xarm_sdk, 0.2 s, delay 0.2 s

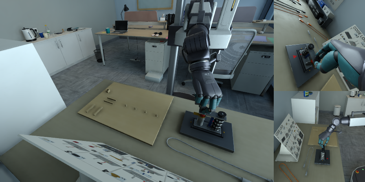R 721 138 113, 4 0 -100, 80 59 3, 18, tips 14 32 121, 24 65 123, 6 64 122, -8 31 76, -18 31 67. Base. Camera 1119 88 443, -70 -40 -59, -46 89 -6
arm.set_servo_cartesian([721.3, 137.9, 113.1, 178.1, 1.3, 126.3])
arm.set_gripper_position(160)
arm.move_thumb(14.3, 32.3, 121.0)
arm.move_index(23.9, 65.3, 122.7)
arm.move_middle(6.0, 64.4, 122.3)
arm.move_ring(-8.5, 30.6, 75.8)
arm.move_little(-17.8, 31.4, 67.5)
base.move(0.0, 0.0, 0.0)

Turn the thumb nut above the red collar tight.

arm.set_servo_cartesian([721.3, 139.7, 113.2, 178.0, 2.0, 79.7])
arm.set_gripper_position(17)
arm.move_thumb(16.6, 41.7, 117.6)
arm.move_index(23.0, 58.6, 121.6)
arm.move_middle(5.7, 60.7, 120.5)
arm.move_ring(-8.4, 29.1, 70.2)
arm.move_little(-15.8, 30.0, 61.2)
base.move(0.1, -0.1, 0.0)
